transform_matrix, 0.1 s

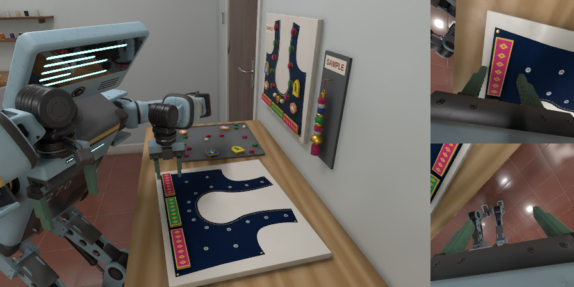R 358 -214 219, 0 0 -100, 0 -100 0, 110. L 349 179 64, 0 0 -100, 84 55 0, 58. Base. Camera 811 -576 590, -33 84 -43, 93 36 -1
right matrix: 1.000 0.000 0.000 0.358 0.000 -1.000 0.000 -0.214 0.000 0.000 -1.000 0.219; gripper: 0.110
left matrix: -0.547 0.837 -0.001 0.349 0.837 0.547 0.004 0.179 0.004 0.001 -1.000 0.064; gripper: 0.058
base: 0.000 0.000 0.000

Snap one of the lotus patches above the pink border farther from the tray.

right matrix: 1.000 0.000 0.000 0.358 0.000 -1.000 0.000 -0.213 0.000 0.000 -1.000 0.219
left matrix: -0.432 0.902 0.000 0.354 0.902 0.432 0.003 0.221 0.003 0.002 -1.000 0.076; gripper: 0.062
